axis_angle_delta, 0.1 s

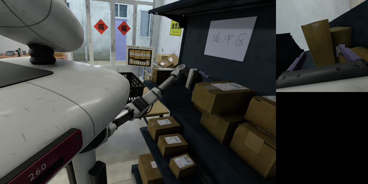R 685 -397 660, -80 -59 -12, 9 8 -99, 110. Base. Camera -62 -333 901, 86 33 -39, 38 -92 5

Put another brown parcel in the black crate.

position: -0.3 -0.2 0.0; rotation: 0.86 -0.34 0.38 0.1
base: 0.0 0.0 0.0
